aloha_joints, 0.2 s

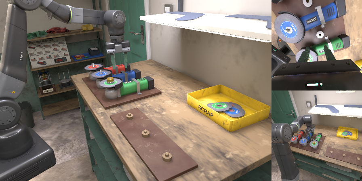R joints 3 32 69 0 79 122, 589 -91 148, 0 0 -100, 82 -58 0, 48. Torso joints 360. Base. Camera -54 -884 474, 62 67 -42, 71 -70 -7
[0.046, 0.564, 1.200, -0.004, 1.376, 2.138, 0.44, 0.360, 0.000, 0.000, 0.000]

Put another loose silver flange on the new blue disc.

[0.030, 0.630, 1.135, -0.005, 1.375, 1.907, 0.44, 0.360, 0.000, 0.000, 0.000]
